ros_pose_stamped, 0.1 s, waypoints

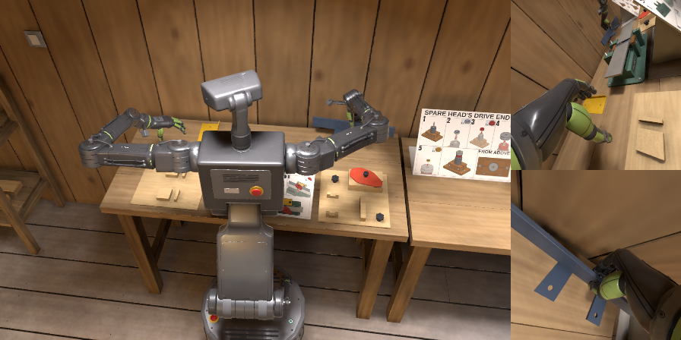R 574 -462 98, -18 -13 -97, 97 -21 -15, 2, tips 16 39 123, 21 56 126, 4 56 126, -13 56 122, -31 80 112. L 402 347 168, 13 -22 -97, -48 84 -26, 89, tips 16 6 124, 21 -99 125, 4 -99 125, -13 -99 121, -27 -98 106. Base. Camera -1079 -141 1501, 69 6 -72, 5 -100 -3
right_pose: {position: {x: 0.5744, y: -0.4616, z: 0.0982}, orientation: {x: -0.769, y: -0.628, z: 0.114, w: 0.006}}
right_gripper: {position: 0.0022}
right_thumb: {thumb_x: 0.0161, thumb_y: 0.0388, thumb_z: 0.1233}
right_index: {index_x: 0.0213, index_y: 0.0560, index_z: 0.1257}
right_middle: {middle_x: 0.0040, middle_y: 0.0558, middle_z: 0.1259}
right_ring: {ring_x: -0.0126, ring_y: 0.0564, ring_z: 0.1221}
right_little: {little_x: -0.0313, little_y: 0.0796, little_z: 0.1116}
left_pose: {position: {x: 0.4018, y: 0.3470, z: 0.1684}, orientation: {x: -0.257, y: 0.958, z: -0.125, w: 0.035}}
left_gripper: {position: 0.0892}
left_thumb: {thumb_x: 0.0156, thumb_y: 0.0056, thumb_z: 0.1241}
left_index: {index_x: 0.0212, index_y: -0.0988, index_z: 0.1254}
left_middle: {middle_x: 0.0040, middle_y: -0.0985, middle_z: 0.1251}
left_ring: {ring_x: -0.0126, ring_y: -0.0993, ring_z: 0.1214}
left_little: {little_x: -0.0272, little_y: -0.0976, little_z: 0.1058}
base: {forward: 0.0000, left: 0.0000, turn_left: 0.000}

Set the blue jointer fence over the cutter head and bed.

right_pose: {position: {x: 0.5740, y: -0.4610, z: 0.1175}, orientation: {x: -0.769, y: -0.628, z: 0.116, w: 0.007}}
right_gripper: {position: 0.0000}
right_thumb: {thumb_x: 0.0199, thumb_y: 0.0709, thumb_z: 0.1063}
right_index: {index_x: 0.0194, index_y: 0.0342, index_z: 0.1154}
right_middle: {middle_x: 0.0046, middle_y: 0.0453, middle_z: 0.1205}
right_ring: {ring_x: -0.0126, ring_y: 0.0562, ring_z: 0.1220}
right_little: {little_x: -0.0314, little_y: 0.0795, little_z: 0.1117}
left_pose: {position: {x: 0.4009, y: 0.3478, z: 0.1687}, orientation: {x: -0.257, y: 0.957, z: -0.126, w: 0.035}}
left_gripper: {position: 0.0894}
left_thumb: {thumb_x: 0.0157, thumb_y: 0.0054, thumb_z: 0.1247}
left_index: {index_x: 0.0213, index_y: -0.0992, index_z: 0.1252}
left_middle: {middle_x: 0.0041, middle_y: -0.0997, middle_z: 0.1253}
left_ring: {ring_x: -0.0128, ring_y: -0.1001, ring_z: 0.1216}
left_little: {little_x: -0.0281, little_y: -0.1001, little_z: 0.1045}
